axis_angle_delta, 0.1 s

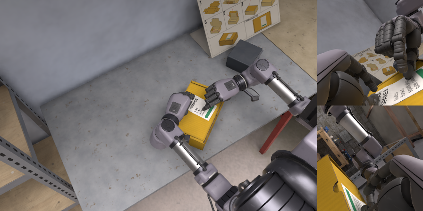R 418 -33 94, 35 67 -65, -8 71 70, 6, tips 14 34 123, 22 65 126, 5 43 74, -11 40 66, -27 37 59. L 482 -2 89, 28 -64 -71, -28 65 -70, 0, tips 17 -41 121, 22 -61 125, 5 -44 74, -11 -40 66, -27 -38 60. Base. Camera 79 390 1028, 43 -26 -86, -63 -77 -8

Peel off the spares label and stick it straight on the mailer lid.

right position: -2.0 -0.4 -0.3; rotation: 0.02 1.00 0.01 0.6; gripper: 1.8; thumb: 0.4 -1.3 0.3; index: 0.0 0.0 0.0; middle: 0.0 0.0 0.0; ring: 0.0 0.0 0.0; little: 0.0 0.0 0.0
left position: -0.4 0.0 -1.6; rotation: 0.92 0.40 -0.01 0.6; gripper: 4.0; thumb: -0.8 4.4 0.3; index: 0.0 0.0 0.0; middle: 0.0 0.0 0.0; ring: 0.0 0.1 0.0; little: 0.0 0.0 0.0
base: 0.0 0.0 0.0
